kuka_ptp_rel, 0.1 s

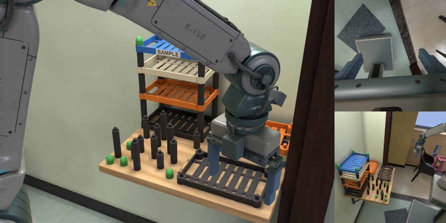R joints 23 11 -5 115 0 53 -28, 419 -220 1041, 0 0 -100, 0 -100 0, 110. Torso joints 523. Base. Camera -44 -493 1473, 63 62 -47, 69 -72 -3

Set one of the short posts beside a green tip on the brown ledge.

PTP_REL {A1 0.00, A2 -0.02, A3 0.01, A4 0.04, A5 0.10, A6 0.04, A7 -0.07}
SET_base({forward 0.1, left 0.0, turn_left -0.01})
